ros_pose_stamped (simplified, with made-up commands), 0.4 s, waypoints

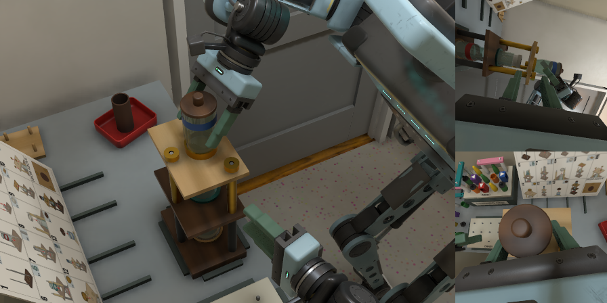R 540 -105 332, 60 13 -79, 21 -98 0, 72. L 527 68 272, 24 -97 0, -1 -1 100, 36. Camera 793 544 1066, -28 -59 -75, -90 43 -1
right_pose: {position: {x: 0.5404, y: -0.1048, z: 0.3316}, orientation: {x: -0.941, y: -0.101, z: -0.321, w: 0.033}}
right_gripper: {position: 0.0719}
left_pose: {position: {x: 0.5275, y: 0.0684, z: 0.2717}, orientation: {x: 0.704, y: 0.081, z: 0.089, w: 0.700}}
left_gripper: {position: 0.0358}

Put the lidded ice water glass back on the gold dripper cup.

right_pose: {position: {x: 0.5322, y: -0.1063, z: 0.3425}, orientation: {x: -0.941, y: -0.101, z: -0.322, w: 0.033}}
right_gripper: {position: 0.0803}
left_pose: {position: {x: 0.5275, y: 0.0683, z: 0.2716}, orientation: {x: 0.704, y: 0.081, z: 0.089, w: 0.700}}
